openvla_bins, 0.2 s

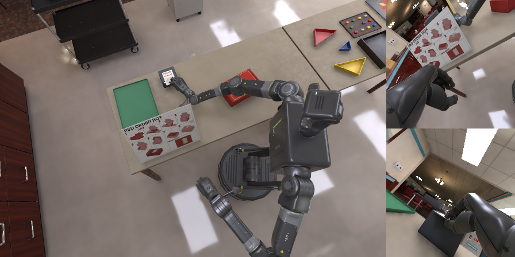R -154 -328 1441, -61 -39 70, -38 -62 -68, 0, tips 15 39 125, 22 52 126, 4 54 125, -13 51 123, -28 50 109. L 77 307 1098, -2 28 96, 55 80 -22, 20, tips 15 -29 124, 21 -64 125, 4 -65 125, -12 -65 122, -27 -67 109. Base. Camera 1309, -3 -35 -94

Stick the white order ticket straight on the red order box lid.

128 128 126 128 128 128 0 128 128 127 128 128 128 128 128 128 128 126 128 128 128 128 128 128 128 128 128 128 53 128 128 128 128 128 128 128 128 128 128 128 128 128 128 128 128 128 128
